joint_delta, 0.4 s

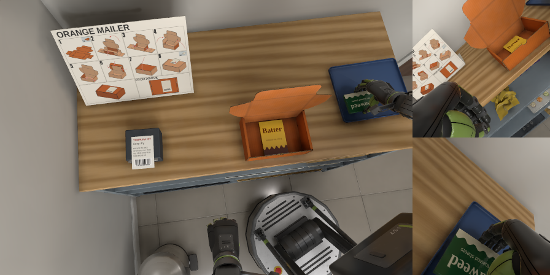R joints 16 66 -22 124 36 -80 62, 435 -356 55, 1 1 -100, 93 -37 0, 69, tips 14 3 125, 21 86 126, 4 87 125, -12 88 121, -28 84 109. L joints 39 113 -36 134 108 -44 -3, 329 329 202, 1 0 -100, -86 51 -1, 0, tips 15 -43 124, 21 -54 125, 4 -50 125, -13 -51 121, -28 -53 110. Torso joints 438. Base. Camera 421 349 1026, 20 -14 -97, -53 -85 1

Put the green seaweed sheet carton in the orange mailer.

R538509515520541455493485t500524499i500484499m500493500r500497500l500501501 L500500499500500500500500t501496499i500502499m500501500r500500500l500500500
